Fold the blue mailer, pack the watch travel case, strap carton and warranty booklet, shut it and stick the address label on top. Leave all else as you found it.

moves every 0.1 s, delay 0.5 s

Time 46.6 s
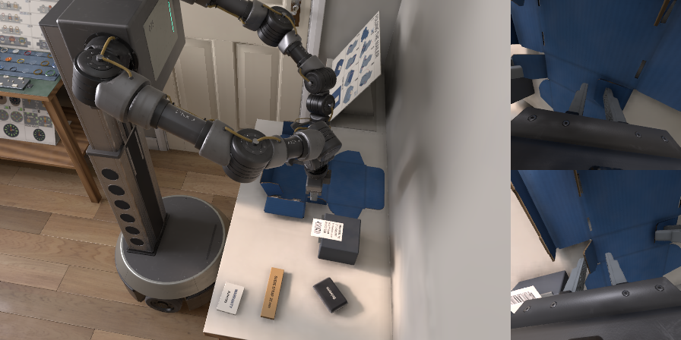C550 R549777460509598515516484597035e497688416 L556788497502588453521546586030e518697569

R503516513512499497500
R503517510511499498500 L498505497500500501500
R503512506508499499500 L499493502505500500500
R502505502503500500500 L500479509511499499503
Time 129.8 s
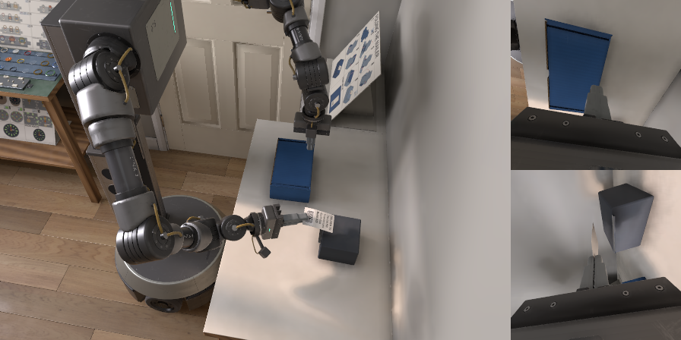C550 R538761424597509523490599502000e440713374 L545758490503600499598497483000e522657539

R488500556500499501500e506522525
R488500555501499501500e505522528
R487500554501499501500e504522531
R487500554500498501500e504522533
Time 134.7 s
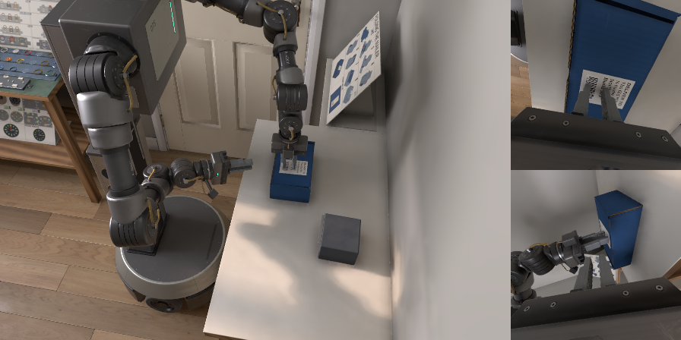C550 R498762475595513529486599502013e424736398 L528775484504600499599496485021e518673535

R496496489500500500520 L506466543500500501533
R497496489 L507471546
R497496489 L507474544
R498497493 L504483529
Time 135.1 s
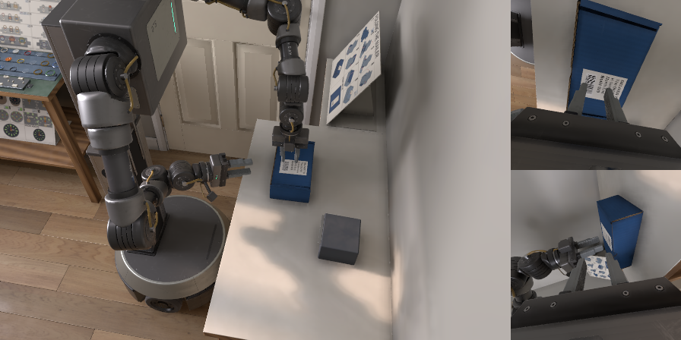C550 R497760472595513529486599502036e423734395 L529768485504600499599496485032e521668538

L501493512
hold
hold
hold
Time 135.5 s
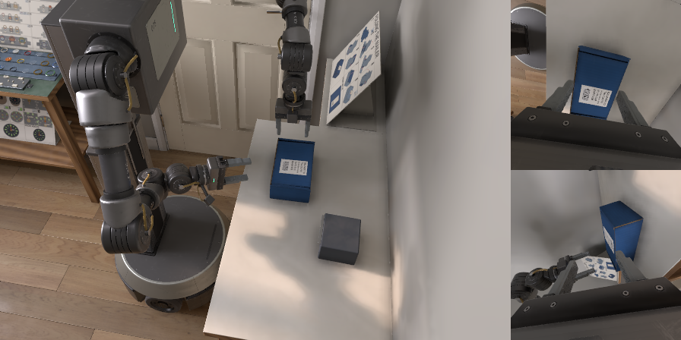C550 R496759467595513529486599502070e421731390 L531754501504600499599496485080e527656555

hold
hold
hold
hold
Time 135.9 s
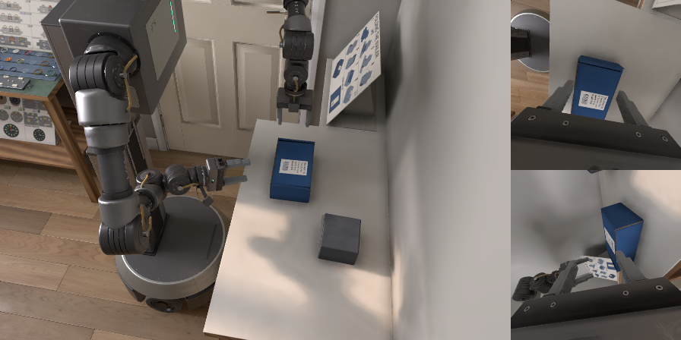C550 R495758466595513529486599502070e421730389 L532749508503600499599497485080e528653563

hold
hold
hold
hold
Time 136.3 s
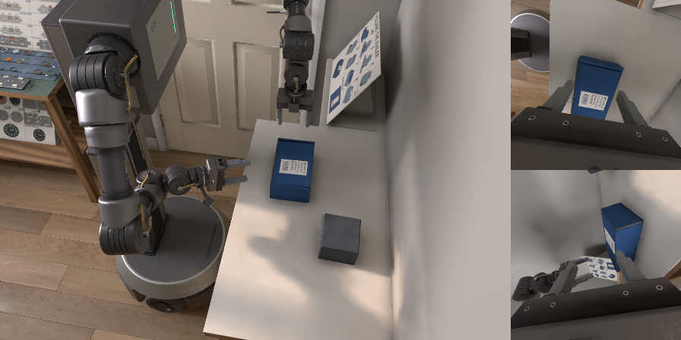C550 R495758466595513529486599502070e421730389 L532749508503600499599497485080e528653563

hold
hold
hold
hold
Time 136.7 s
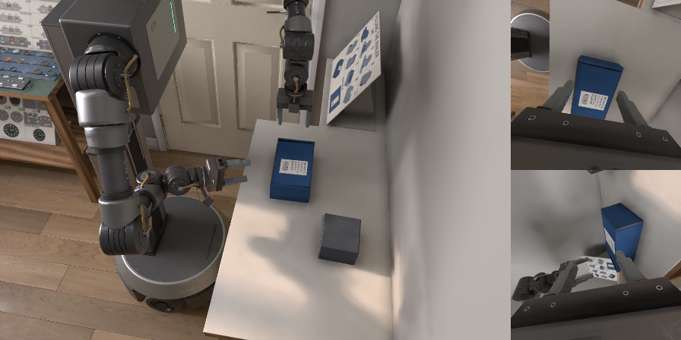C550 R495758466595513529486599502070e421730389 L532749508503600499599497485080e528653563

hold
hold
hold
hold
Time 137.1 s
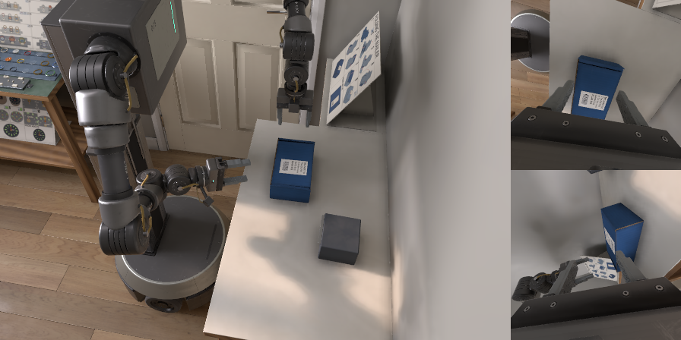C550 R495758466595513529486599502070e421730389 L532749508503600499599497485080e528653563

done
